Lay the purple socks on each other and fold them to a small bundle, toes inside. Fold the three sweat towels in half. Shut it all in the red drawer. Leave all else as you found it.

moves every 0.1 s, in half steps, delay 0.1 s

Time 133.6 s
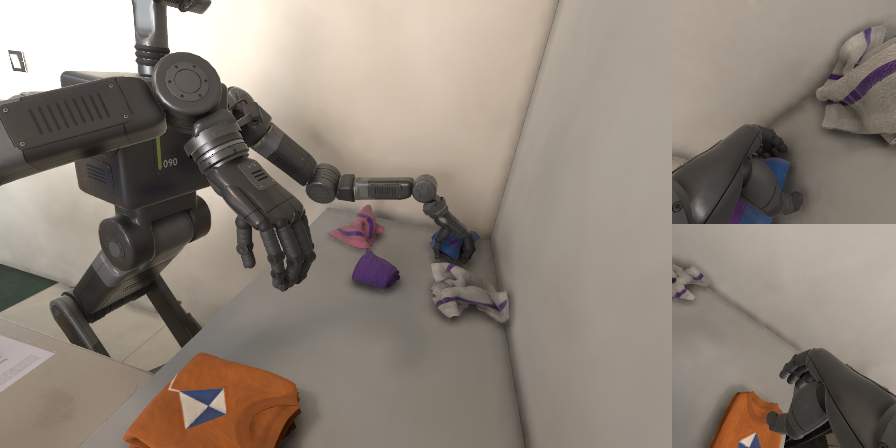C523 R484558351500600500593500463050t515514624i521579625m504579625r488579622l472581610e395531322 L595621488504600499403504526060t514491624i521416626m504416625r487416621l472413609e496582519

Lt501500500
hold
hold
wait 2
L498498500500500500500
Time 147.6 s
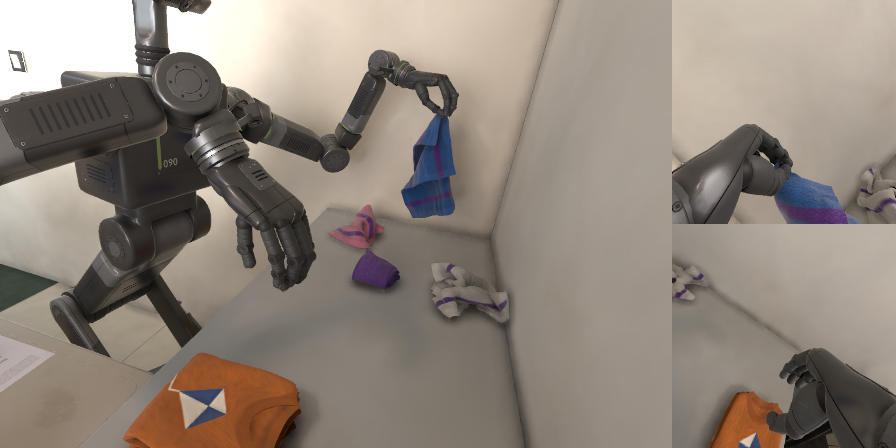C523 R484558351500600500593501463050t515514624i521579625m504579625r488579622l472581610e395532322 L568519491545582466433557549000t515452621i521444625m504441625r487447622l472444609e501562538

hold
hold
L498498500
hold
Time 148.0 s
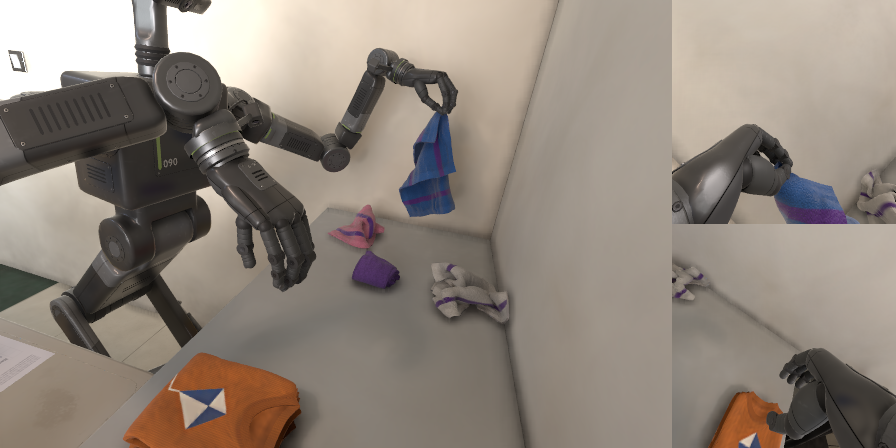C523 R484558351500600500593501463050t515514624i521579625m504579625r488579622l472581610e395532322 L568519490546582465434557549000t515452621i521444625m504441625r487447622l472444609e501562538

hold
hold
hold
hold
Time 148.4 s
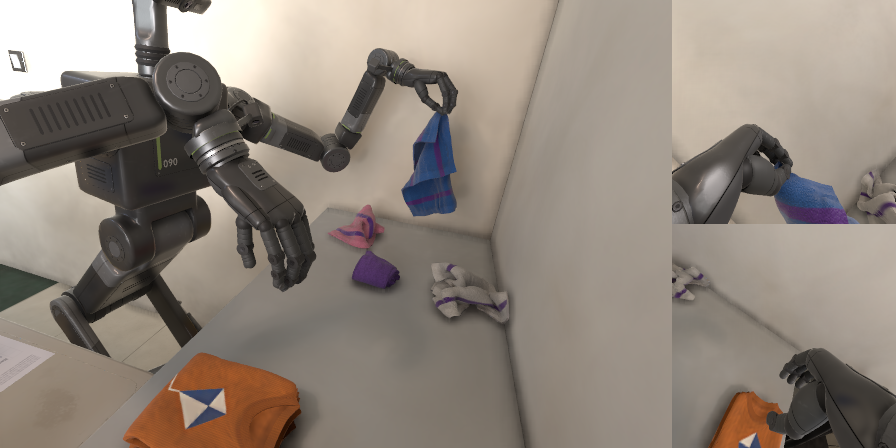C523 R484559351500600500593501463050t515514624i521579625m504579625r488579622l472581610e395532322 L568519490546582465434557549000t515452621i521444625m504441625r487447622l472444609e501562538

hold
hold
hold
hold
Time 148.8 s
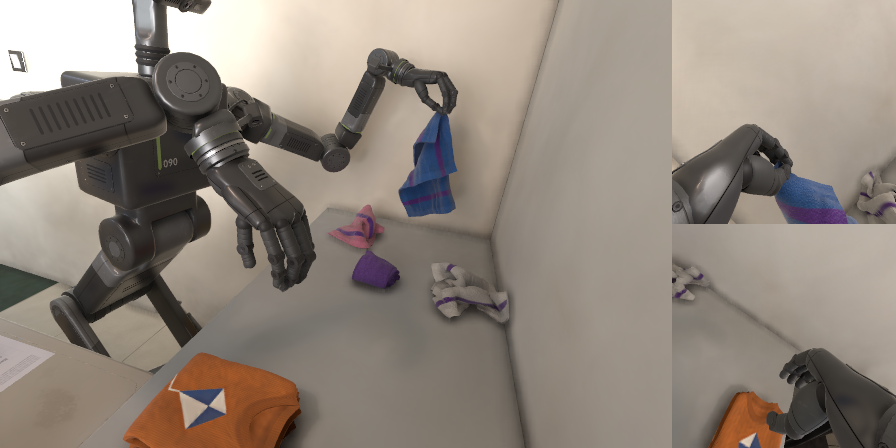C523 R484558351500600500593501463050t515514624i521579625m504579625r488579622l472581610e395532322 L568519490546582465434557549000t515452621i521444625m504441625r487447622l472444609e501562538

hold
hold
hold
hold
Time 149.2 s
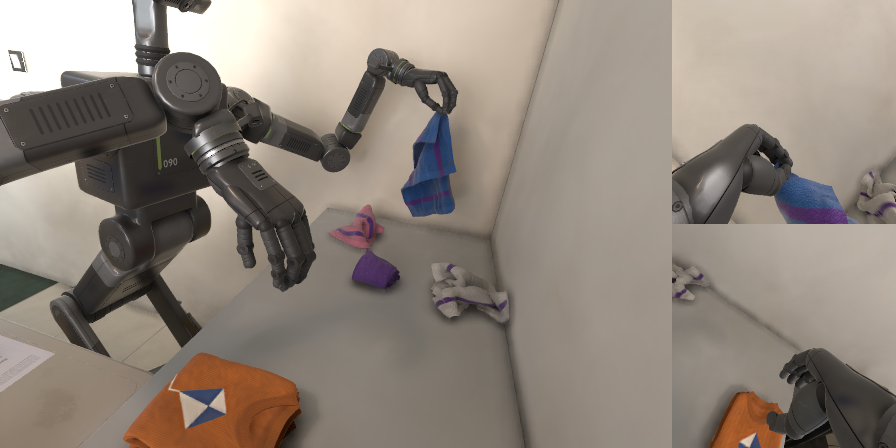C523 R484558351500600500593501463050t515514624i521579625m504579625r488579622l472581610e395532322 L568519490546582465434557549000t515452621i521444625m504441625r487447622l472444609e501562538

hold
hold
hold
hold
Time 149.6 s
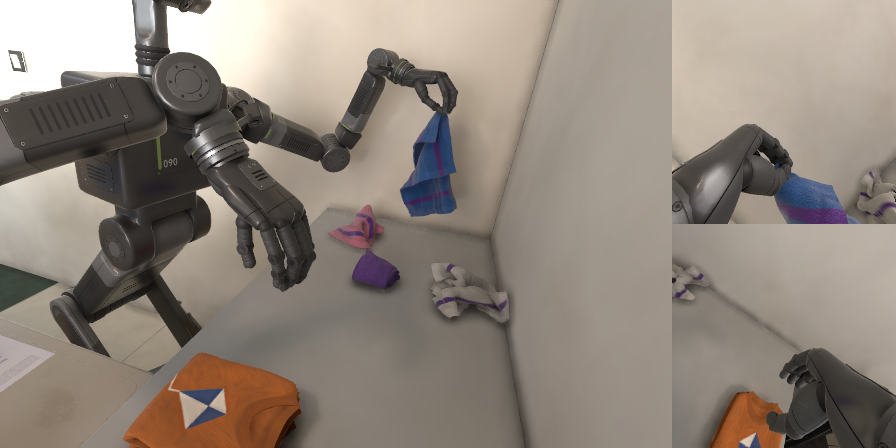C523 R484558351500600500593501463050t515514624i521579625m504579625r488579622l472581610e395532322 L568519490546582465434557549000t515452621i521444625m504441625r487447622l472444609e501562538

hold
hold
hold
hold
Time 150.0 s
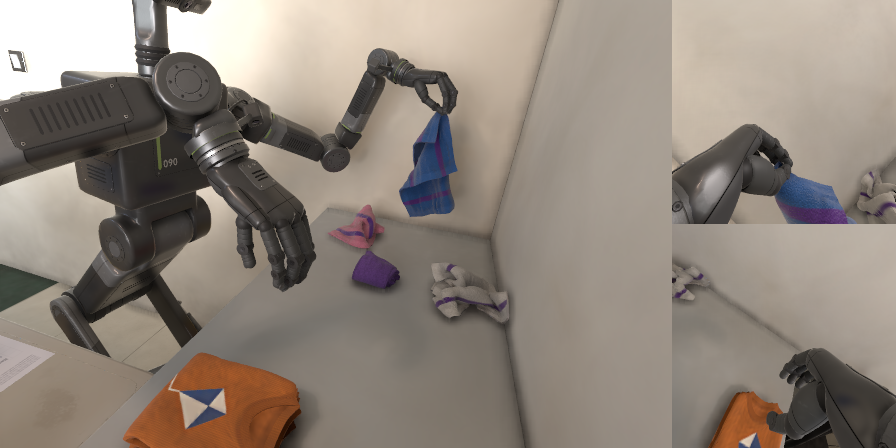C523 R484558351500600500593501463050t515514624i521579625m504579625r488579622l472581610e395532322 L568519490546582465434557549000t515452621i521444625m504441625r487447622l472444609e501562538

hold
hold
hold
hold
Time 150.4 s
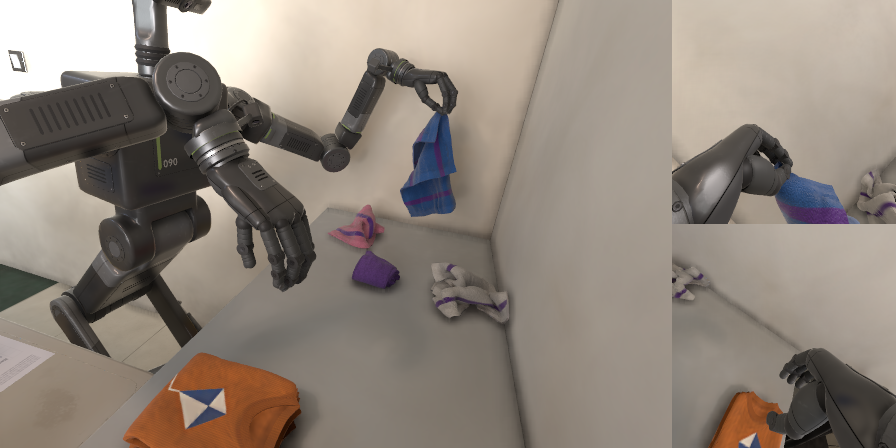C523 R484558351500600500593501463050t515514624i521579625m504579625r488579622l472581610e395532322 L568519490546582465434557549000t515452621i521444625m504441625r487447622l472444609e501562538

hold
hold
hold
hold
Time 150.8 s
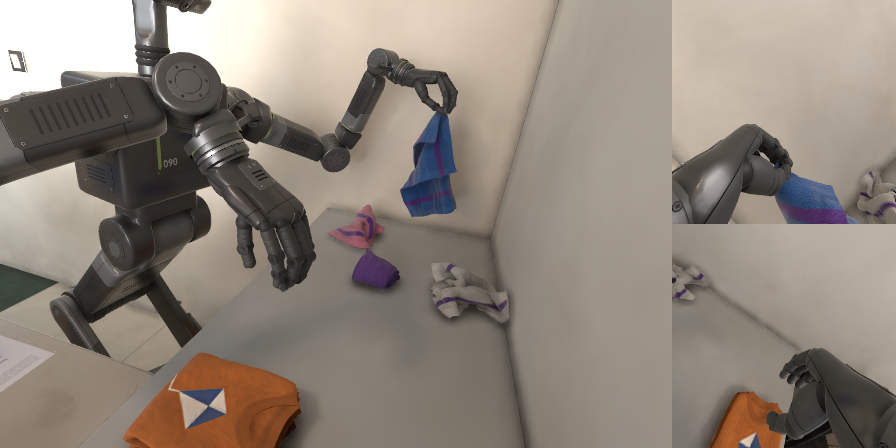C523 R484558351500600500593501463050t515514624i521579625m504579625r488579622l472581610e395532322 L568519490546582465434557549000t515452621i521444625m504441625r487447622l472444609e501562538

hold
hold
hold
hold
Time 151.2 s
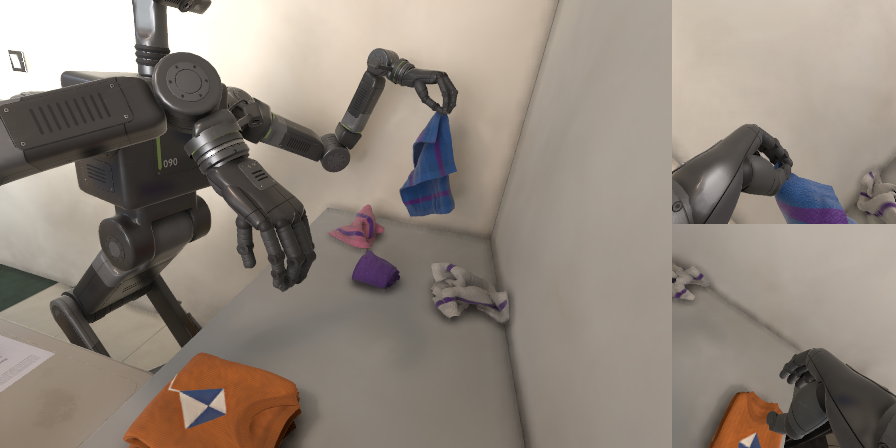C523 R484558351500600500593501463050t515514624i521579625m504579625r488579622l472581610e395532322 L568519490546582465434557549000t515452621i521444625m504441625r487447622l472444609e501562538

hold
hold
hold
hold
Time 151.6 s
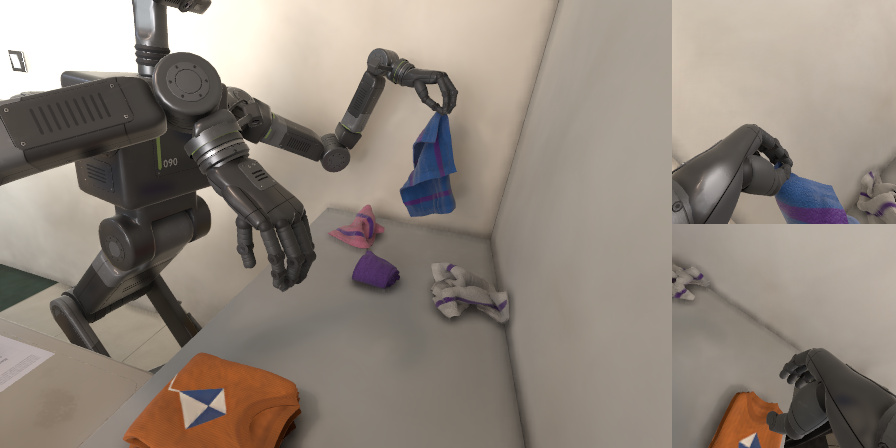C523 R484558351500600500593501463050t515514624i521579625m504579625r488579622l472581610e395532322 L568519490546582465434557549000t515452621i521444625m504441625r487447622l472444609e501562538

hold
R496498503504500497500 L493496493
R497496505510502496500 L489494486
R495496505513502494500 L487494480500502500500
R497494505513502494500 L486494476
R495494507515502493500 L484494474502502498500
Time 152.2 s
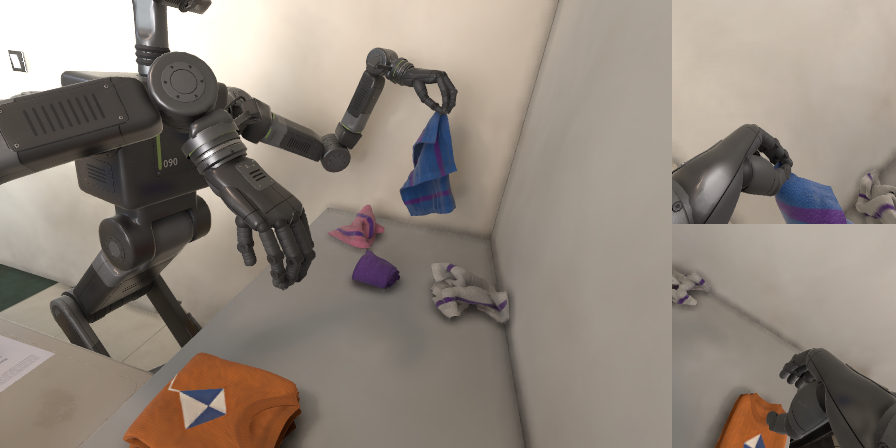C523 R484558352502600507592500462050t515514624i521579625m504579625r488579622l472581610e393532322 L566518487545582465434557549000t515452621i521444625m504441625r487447622l472444609e502562537

R497494509517502491500 L484492474500502498500
R498496511519502491500 L483494472500504500500e509502480
R498496511519502491500 L483494468
R498494511521502490500 L480494465500502500500
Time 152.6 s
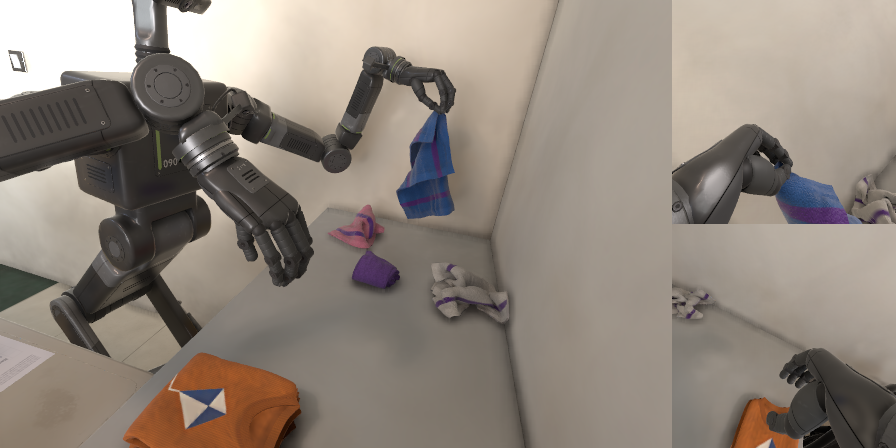C523 R484557354508598518592500460050t515514624i521579625m504579625r488579622l472581610e389534322 L564518482545582464435557551000t515452621i521444625m504441625r487447622l472444609e503562533

R500494512521502490500 L480492465500502500500
R500494514523502490500 L478494463500504500500
R502494514523504490500 L478494463
R503492516522504488500 L477496459500504498500
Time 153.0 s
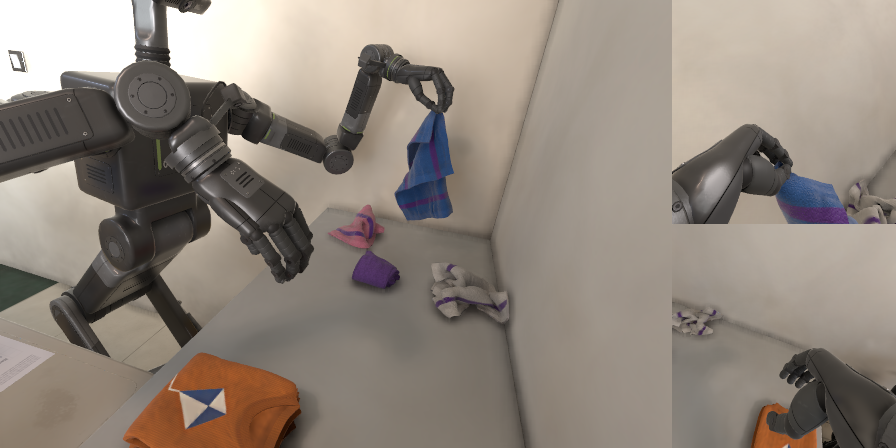C523 R485556357515594532591500459050t515514624i521579625m504579625r488579622l472581610e385535322 L560517475544582464436557552000t515452621i521444625m504441625r487447622l472444609e505561530

R505492517524504488500 L477494459500504498500
R505492517524504488500 L477496457500504500500l500501500
R505492517526504487500 L477496457500504500500
R505492519526502487500 L474498454500504500500
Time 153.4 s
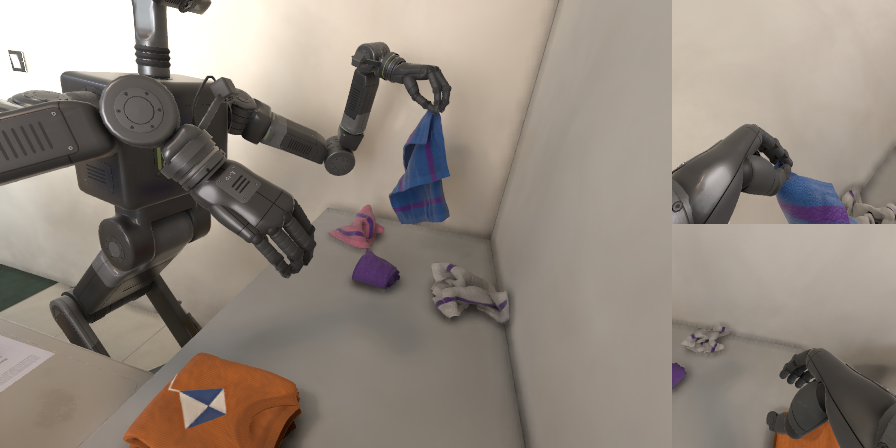C523 R486555361523586546590499456050t515514624i521579625m504579625r488579622l472581610e382537322 L556516466544582463438557553000t515452621i521444625m504441625r487447622l472445609e506561526

R508494521526502487500t500499500i500501500m500501500r500501500l500501500 L474496456500504500500
R508492521524504488500 L474496454
R510492523524504488500m500502500r500502500l500502500 L474498454
R510492523524504488500t500499500i500501500m500501500 L474498454
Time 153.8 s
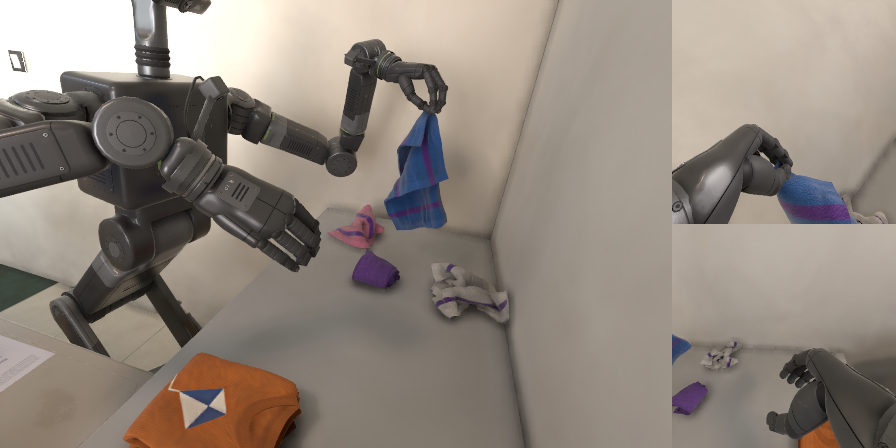C523 R488553366531574560589500454051t515514624i521580625m504580625r488580622l472582610e380539322 L551516456543582462439557555000t515452621i521444625m504441625r487447622l472445609e508560521

R512492524524502486500t500498500i500502500m500501500r500502500 L474500454
R514492524522502486500 L474500454
R516492526522504486500m500501500l501501500 L474500456
R516492526522504488500 L474500456
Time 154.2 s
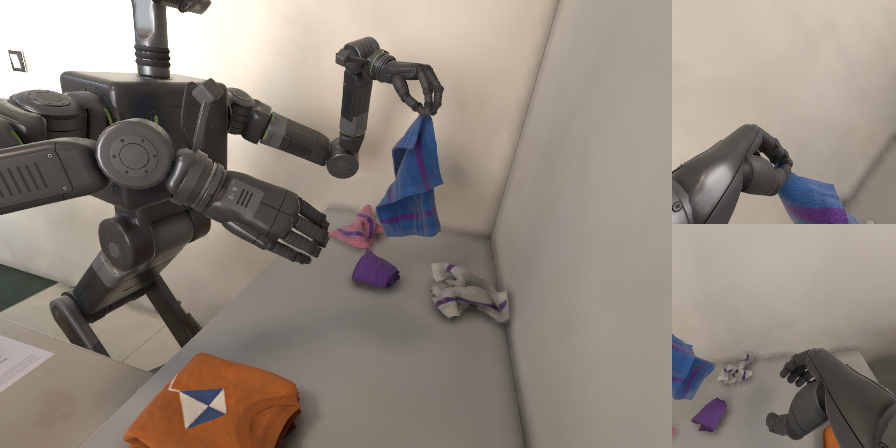C523 R492552370538560570588499453054t515512624i521581625m504581625r487582622l472584610e379542322 L546517447543582462439557555000t515452621i521444625m504441625r487447622l472445609e510560514

R516492526522504488500t500499500i500501500m500502500r500501500 L474500456
R516492526520502488500l500501500e508510501 L477500457
R516492526518502489500t500499500i500501500r500502500 L477500459
R516492526518504489500t500499500r500501500 L477502461
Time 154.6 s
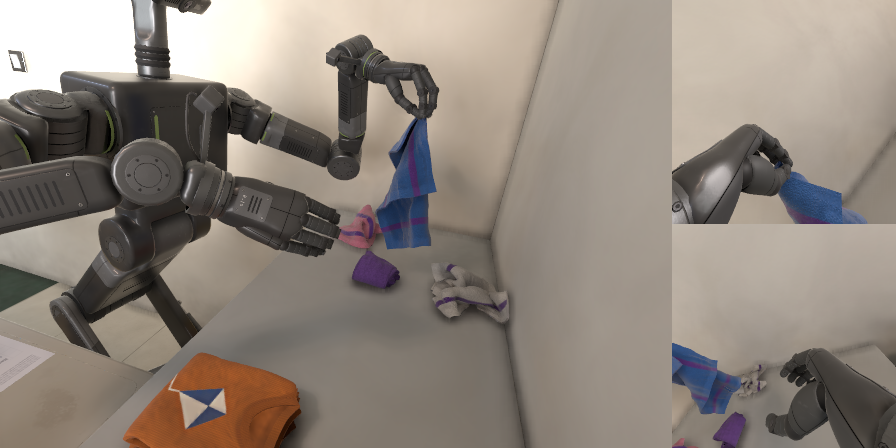C523 R496550375544546577587500451056t515512624i521582625m504583625r487583622l473585610e381545322 L541517438543582462439557555000t515452621i521444625m504441625r487447622l472445609e510559508

R518492525518504489500t500499500i500501500m500501500r500501500l500501500 L478502463
R518494521517502491500t500499500 L480502467
R517492519515502491500t500499500i500501500r500501500 L481500469
R515492520515502491500t500499500 L483502470
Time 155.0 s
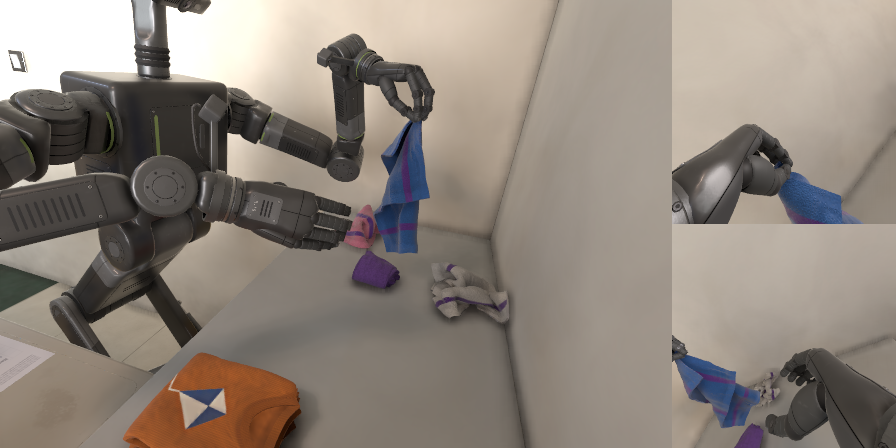C523 R500548380548533581586500449058t515511624i521583625m504583625r487584622l473586610e385549323 L538518430543582462439557555000t515452621i521444625m504441625r487447622l472445609e511558502

R512492520513502492500t500499500i500501500m500501500 L483500472
R511494518513502494500 L484502474
R511494516511502494500 L485500480
L490500489
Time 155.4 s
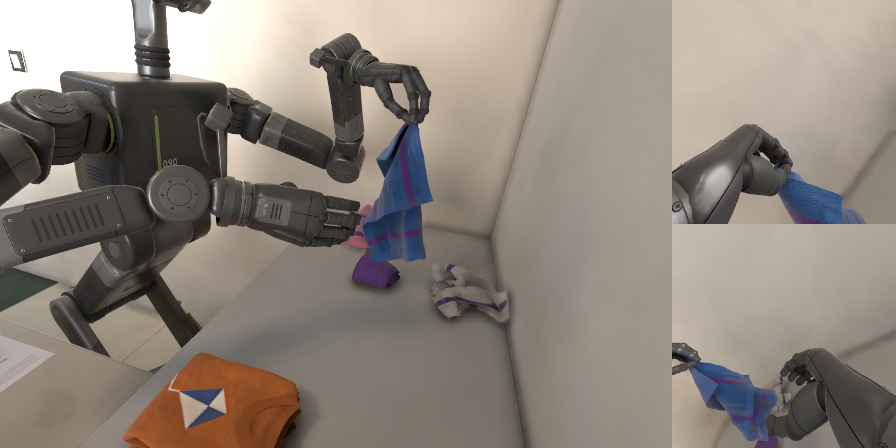C523 R503547383551523583585500448059t515510624i521584625m504584625r487584622l473586610e388554325 L535519424543582462439557555000t515452621i521444625m504441625r487447622l472445609e511558498

hold
L498498502
R499498504
hold
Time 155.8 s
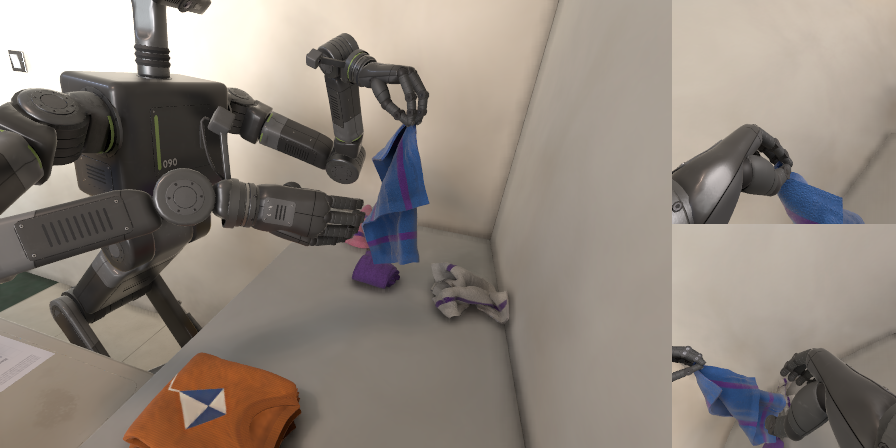C523 R503547384551521583585500447060t515510624i521584625m504584625r487584622l473586610e389555325 L534519423543582462439557555000t515452621i521444625m504441625r487447622l472445609e511558497

hold
hold
hold
L499498504
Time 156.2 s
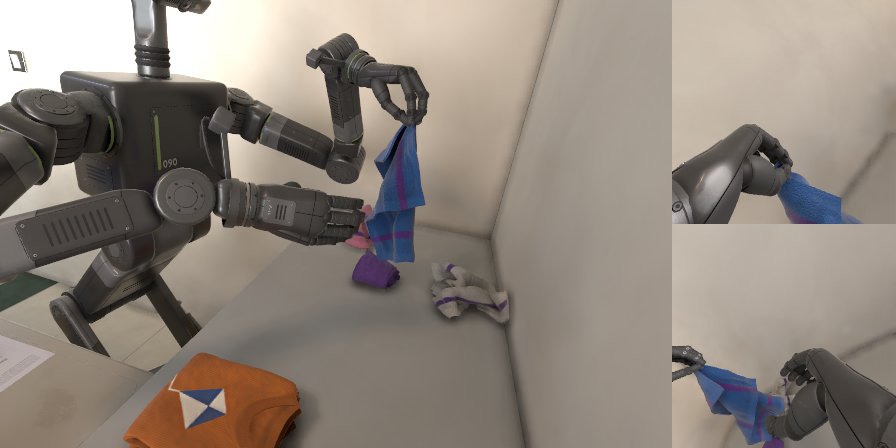C523 R503547384551521583585500447060t515510624i521584625m504584625r487584622l473586610e389555325 L534519423543582462439557555000t515452621i521444625m504441625r487447622l472445609e511558497

hold
hold
hold
hold
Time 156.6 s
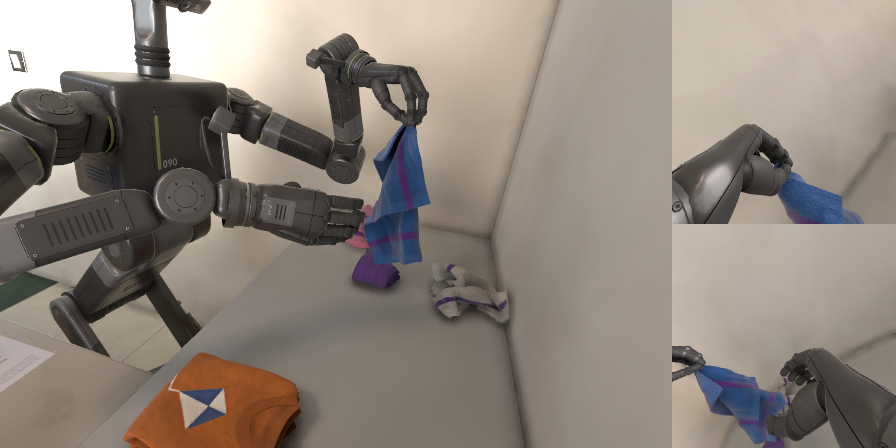C523 R503547384551521583585500448060t515510624i521584625m504584625r487584622l473586610e389555325 L534519423543582462439557555000t515452621i521444625m504441625r487447622l472445609e511558497

hold
hold
hold
hold
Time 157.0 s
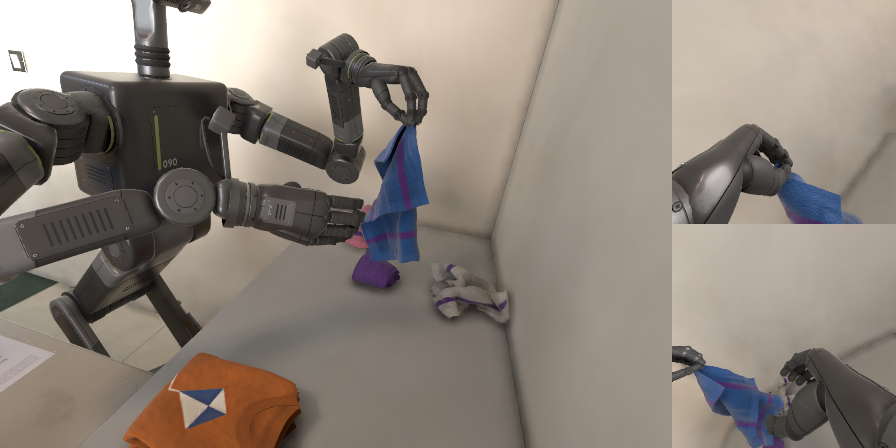C523 R503547384551521583585500447060t515510624i521584625m504584625r487584622l473586610e389555325 L534519423543582462439557555000t515452621i521444625m504441625r487447622l472445609e511558497

hold
hold
hold
hold
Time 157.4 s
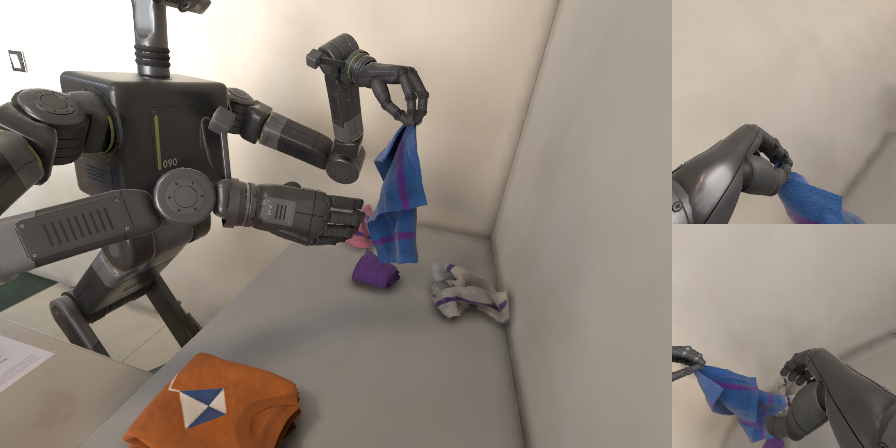C523 R503547384551521583585500447060t515510624i521584625m504584625r487584622l473586610e389555325 L534519423543582462439557555000t515452621i521444625m504441625r487447622l472445609e511558497

hold
hold
hold
hold
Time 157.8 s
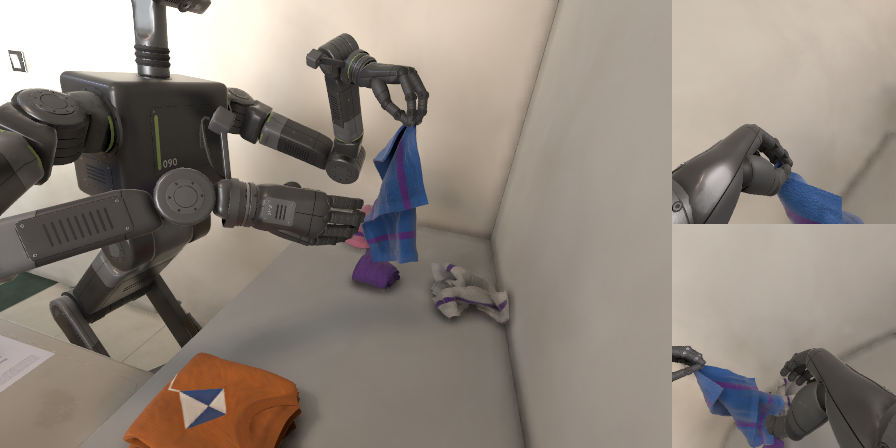C523 R503547384551521583585500447060t515510624i521584625m504584625r487584622l473586610e389555325 L534519423543582462439557555000t515452621i521444625m504441625r487447622l472445609e511558497

hold
hold
hold
hold
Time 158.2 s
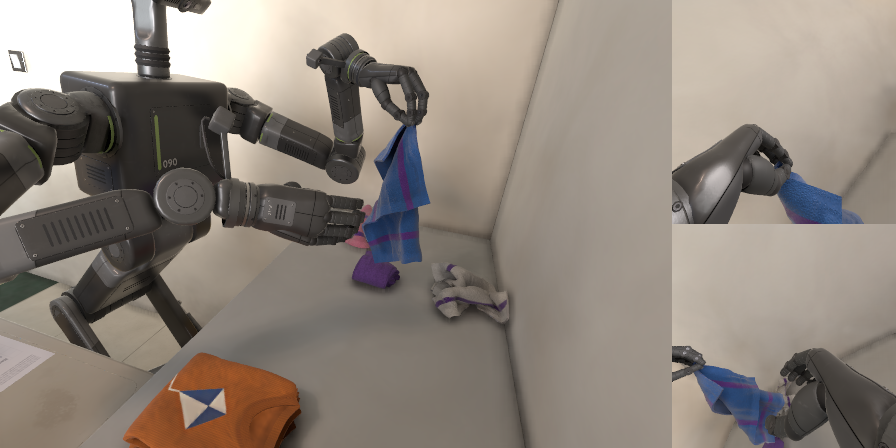C523 R503547384551521583585500447060t515510624i521584625m504584625r487584622l473586610e389555325 L534519423543582462439557555000t515452621i521444625m504441625r487447622l472445609e511558497

hold
hold
hold
hold
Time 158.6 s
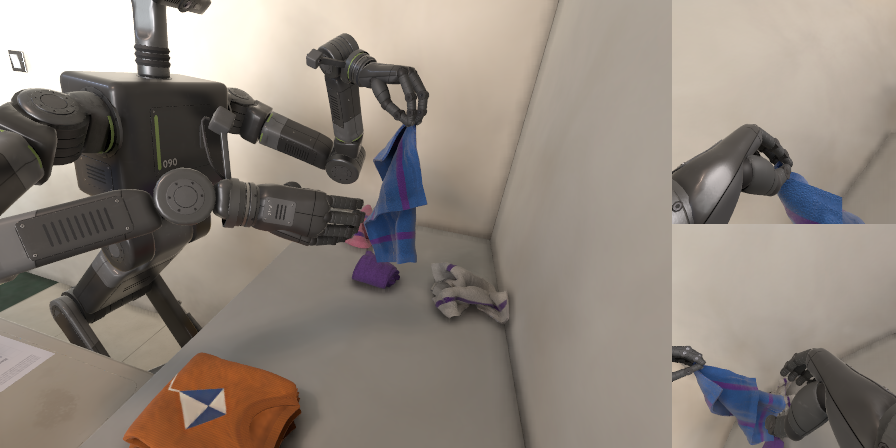C523 R503547384551521583585500447060t515510624i521584625m504584625r487584622l473586610e389555325 L534519423543582462439557555000t515452621i521444625m504441625r487447622l472445609e511558497

hold
hold
hold
hold
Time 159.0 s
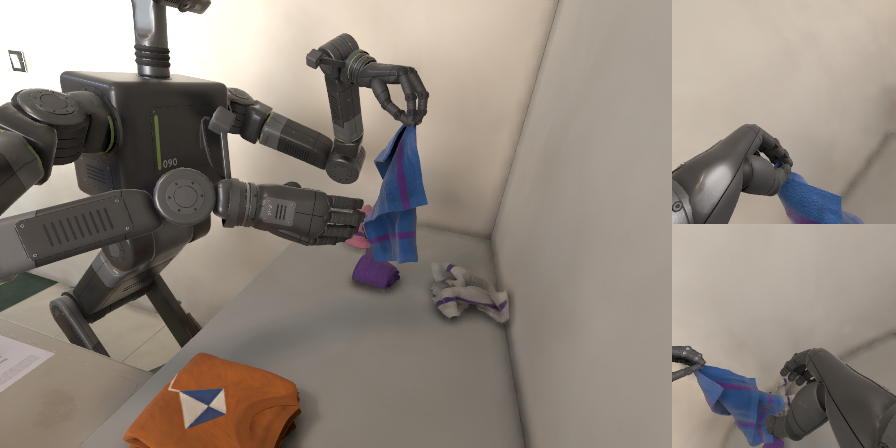C523 R503547384551521583585500447060t515510624i521584625m504584625r487584622l473586610e389555325 L534519423543582462439557555000t515452621i521444625m504441625r487447622l472445609e511558497

hold
hold
hold
hold
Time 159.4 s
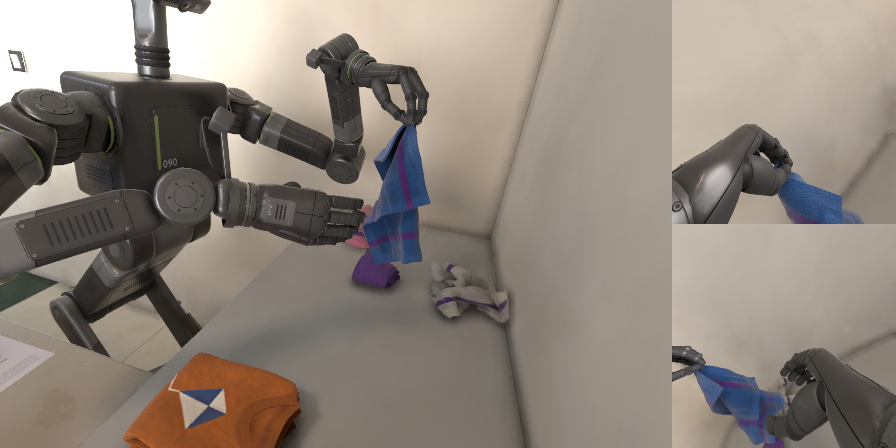C523 R503547384551521583585500447060t515510624i521584625m504584625r487584622l473586610e389555325 L534519423543582462439557555000t515452621i521444625m504441625r487447622l472445609e511558497

hold
hold
hold
hold
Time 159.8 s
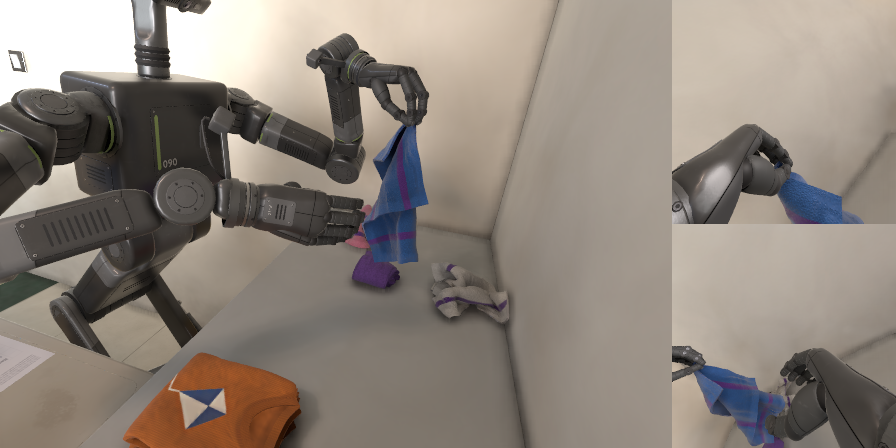C523 R503547384551521583585500447060t515510624i521584625m504584625r487584622l473586610e389555325 L534519423543582462439557555000t515452621i521444625m504441625r487447622l472445609e511558497

hold
hold
hold
hold
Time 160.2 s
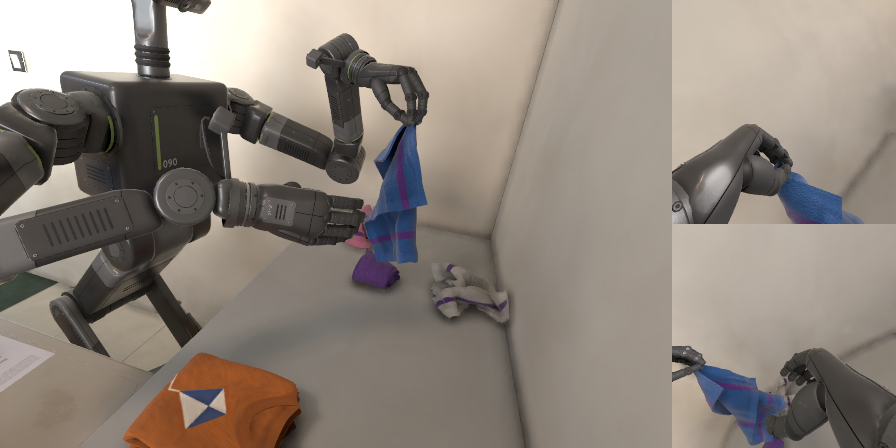C523 R503547384551521583585500447060t515510624i521584625m504584625r487584622l473586610e389555325 L534519423543582462439557555000t515452621i521444625m504441625r487447622l472445609e511558497

hold
hold
hold
hold
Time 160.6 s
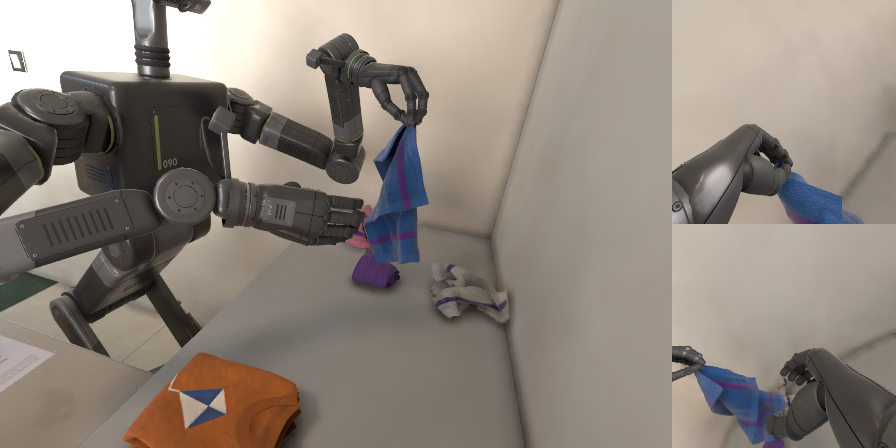C523 R503547384551521583585500447060t515510624i521584625m504584625r487584622l473586610e389555325 L534519423543582462439557555000t515452621i521444625m504441625r487447622l472445609e511558497

hold
hold
hold
hold
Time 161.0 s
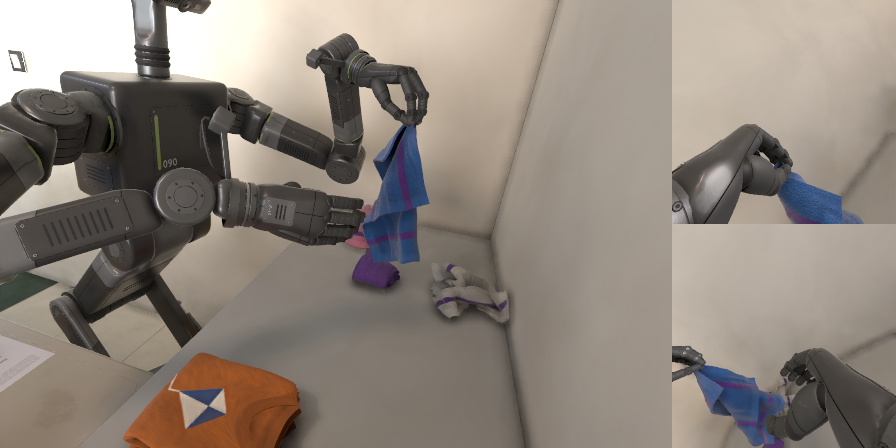C523 R503547384551521583585500447060t515510624i521584625m504584625r487584622l473586610e389555325 L534519423543582462439557555000t515452621i521444625m504441625r487447622l472445609e511558497

hold
hold
hold
hold
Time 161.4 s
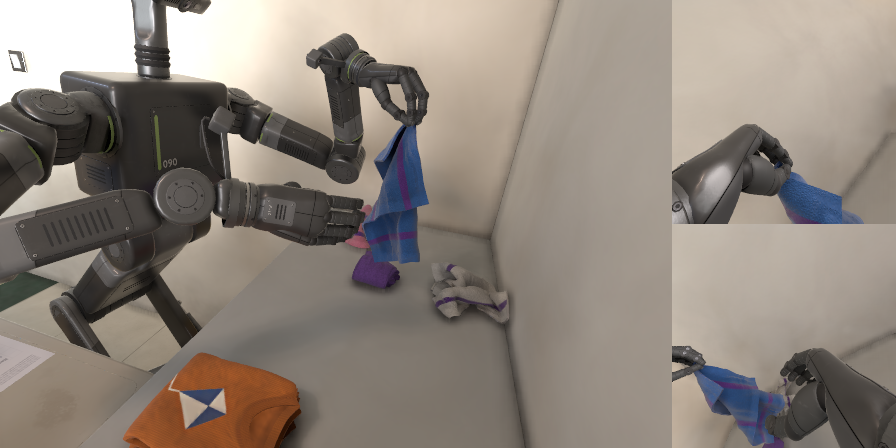C523 R503547384551521583585500447060t515510624i521584625m504584625r487584622l473586610e389555325 L534519423543582462439557555000t515452621i521444625m504441625r487447622l472445609e511558497

hold
hold
hold
hold
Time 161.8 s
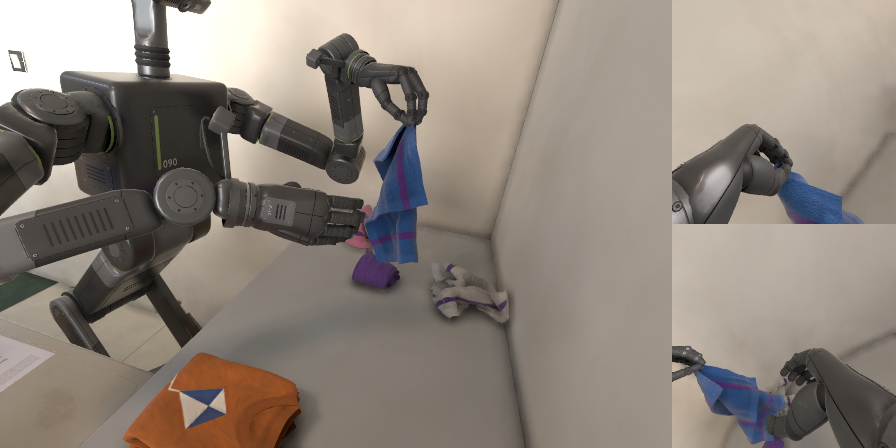C523 R503547384551521583585500447060t515510624i521584625m504584625r487584622l473586610e389555325 L534519423543582462439557555000t515452621i521444625m504441625r487447622l472445609e511558497

hold
hold
hold
hold
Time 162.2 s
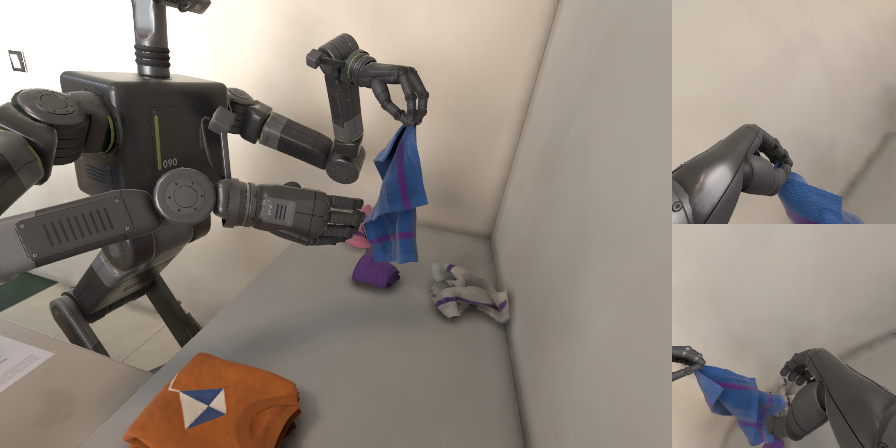C523 R503547384551521583585500447060t515510624i521584625m504584625r487584622l473586610e389555325 L534519423543582462439557555000t515452621i521444625m504441625r487447622l472445609e511558497

hold
hold
hold
hold
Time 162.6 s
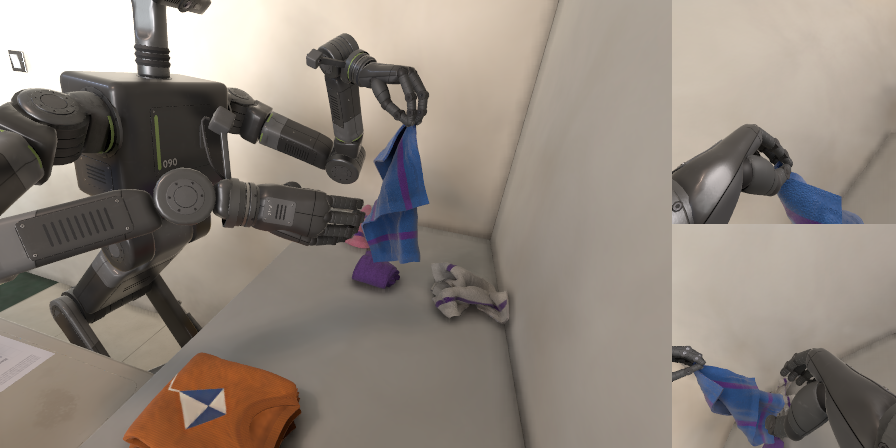C523 R503547384551521583585500447060t515510624i521584625m504584625r487584622l473586610e389555325 L534519423543582462439557555000t515452621i521444625m504441625r487447622l472445609e511558497

R506494509502496502500t500501500i500499500m500499500
R515490516507490505500t500502500i500498500m500497500r500498500l500498500
R522486523510484509500t500505500i500497500m500499500
R525486526510482511500t500502500m500498500l500499500e540468497
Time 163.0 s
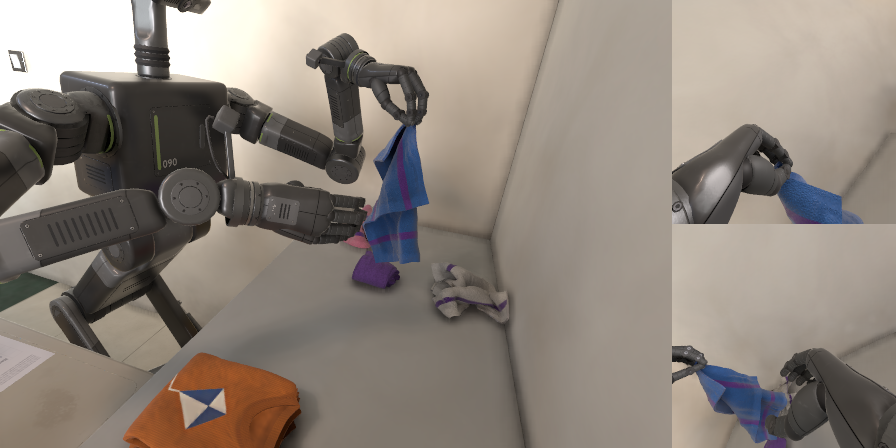C523 R505546386547519586587504451057t515511625i521583625m504583625r487584622l473585610e393553325 L534519423543582462439557555000t515452621i521444625m504441625r487447622l472445609e511558497

R527484530512480512500t500503500i500498500r500497500l500498500
R530482532514478514500t500509499i500495500m500496500r500496500l500496500
R532480535514476514500t500503500i500497500m500496500
R535478539514476514500t500504500i500497500m500498500r500496500l500496500
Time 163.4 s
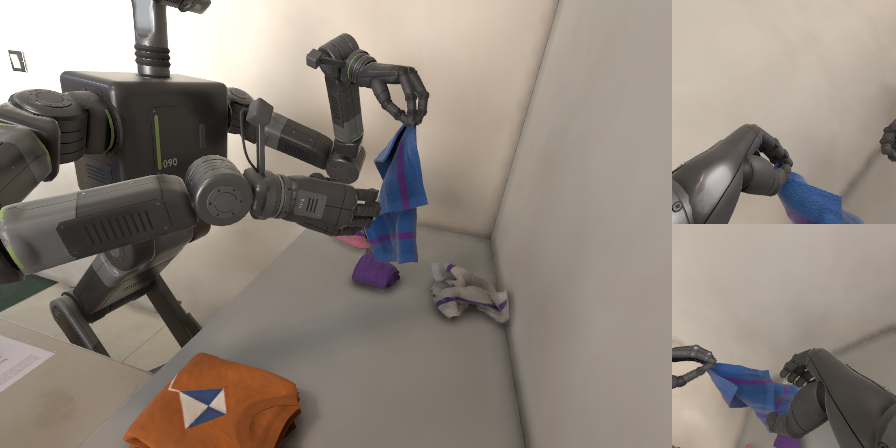C523 R511543392532515593593516465048t515517624i521579625m504580625r487580622l473582610e403550326 L534519423543582462439557555000t515452621i521444625m504441625r487447622l472445609e511558497

R535478539517474515500t500499500i500498500m500498500r500498500l500500499
R535478539517474515500t500501500i500499500m500499500r500496500l500496500
R533480537516474513500t500508499i500496500m500497500 L498498502
R530482535514476514500t500503500i500496500m500496500r500496500l500496500
